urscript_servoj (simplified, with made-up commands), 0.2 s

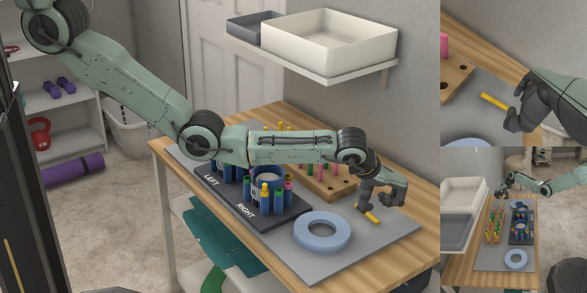R joints 20 44 51 21 -65 -37, 810 -179 60, 0 0 -100, 97 22 0, 18, tips 22 30 129, 23 81 131, 8 53 90, -14 48 80. Torso joints 595. Base. Camera 259 -1115 857, 13 85 -51, 98 -17 -4
servoj([0.3507, 0.7723, 0.8927, 0.3706, -1.1260, -0.6465])
rq_move(216)
set_thumb([0.022, 0.030, 0.129])
set_index([0.023, 0.081, 0.131])
set_middle([0.008, 0.053, 0.090])
set_ring([-0.014, 0.048, 0.080])
set_torso([0.595])
set_base([0.000, 0.000, 0.0000])

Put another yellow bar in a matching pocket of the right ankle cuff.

servoj([0.3633, 0.7952, 0.8440, 0.4145, -1.1304, -0.7323])
rq_move(222)
set_thumb([0.022, 0.033, 0.129])
set_index([0.023, 0.079, 0.131])
set_middle([0.008, 0.053, 0.089])
set_base([0.000, 0.000, -0.0001])
